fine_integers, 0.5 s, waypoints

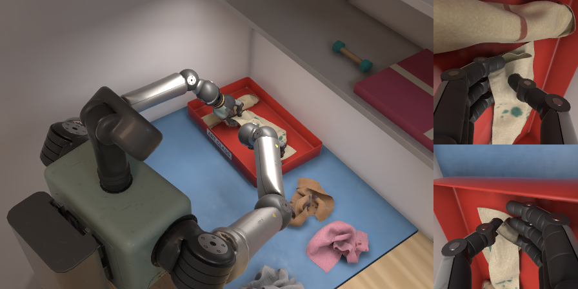R 725 42 41, 57 -13 -81, -79 19 -58, 7, tips 0 -11 144, 23 10 146, 0 13 147, -23 9 146. L 779 287 42, 57 -12 -81, 79 -17 58, 7, tips 0 12 144, 23 -10 146, 0 -13 147, -23 -7 145. Base. Camera -284 -606 1349, 50 47 -73, 69 -73 1
72462,4182,4108,-16562,20936,-6689,667,0,-1125,14375,2303,966,14607,0,1312,14686,-2303,929,14556,77893,28706,4214,20312,16349,5294,697,0,1194,14388,2303,-984,14570,0,-1273,14665,-2303,-726,14520,0,0,0

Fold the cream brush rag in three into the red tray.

72320,4182,4099,-16562,20935,-6686,2259,0,-2125,14514,2303,1831,14662,0,1982,14658,-2303,1919,14705,77787,28720,4244,20299,16339,5311,2174,0,2066,14469,2303,-1901,14635,0,-1877,14649,-2303,-1876,14626,-3,-4,1
